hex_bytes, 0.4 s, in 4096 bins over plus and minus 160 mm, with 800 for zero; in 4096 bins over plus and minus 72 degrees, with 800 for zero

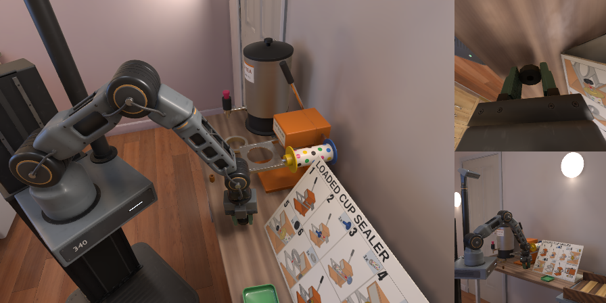R 2 731 563, 6 100 0, 100 -6 -3, 35. Base. Camera 1585, -4 63 77, 100 6 0

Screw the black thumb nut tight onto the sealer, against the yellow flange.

89D8B969065082E7EEB02800800800
